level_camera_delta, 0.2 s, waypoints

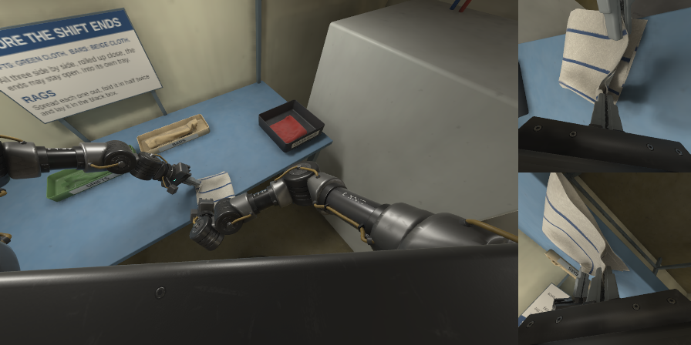R -223 640 259, -37 64 68, -19 66 -73, 3. L -267 641 357, 49 85 17, -80 52 -29, 2. Base. Head -3 57. Camera 672, 0 84 54, 100 0 0

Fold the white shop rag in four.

R499504500500500500497 L500504500501501499499 B500500500 E497500
